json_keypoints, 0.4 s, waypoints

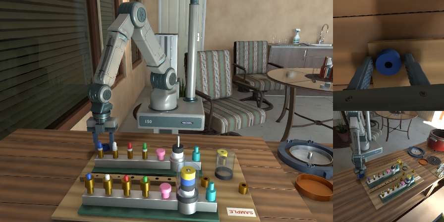R 460 -205 827, 0 0 -100, -4 100 0, 50. Base. Camera 1330 114 1308, -94 -7 -34, -8 100 0
{"arm": {"points": [459.9, -204.5, 946.9, 461.7, -240.1, 827.0, 459.0, -169.9, 826.7]}, "base": [0.0, 0.0, 0.000]}

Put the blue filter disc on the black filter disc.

{"arm": {"points": [459.7, -204.3, 946.9, 461.2, -231.0, 827.1, 459.2, -178.8, 826.8]}, "base": [0.1, 0.0, 0.000]}
